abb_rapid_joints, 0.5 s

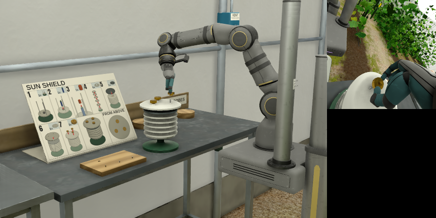R joints -23 21 -8 80 36 97 -119, 397 198 1056, -1 1 -100, -67 74 1, 11, tips 15 22 91, 15 54 92, 6 38 53. Torso joints 517. Base. Camera -687 1350 1355, 68 -70 -22, -72 -70 0
MoveAbsJ [-22.8,21.4,-8.0,79.9,36.1,97.4,-118.7], vmax, fine, tool0;
g_MoveTo 11.1;
Set_thumb [14.9,22.0,91.2];
Set_index [14.5,53.9,92.2];
Set_middle [5.7,37.6,53.3];
Set_torso [516.6];
Set_base [0.0,0.0,0.0];

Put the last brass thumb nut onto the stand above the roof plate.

MoveAbsJ [-22.9,23.4,-7.1,78.5,33.9,98.9,-123.0], vmax, fine, tool0;
g_MoveTo 0.0;
Set_thumb [15.1,27.9,88.3];
Set_index [15.7,46.6,89.0];
Set_base [0.1,-0.1,0.0];
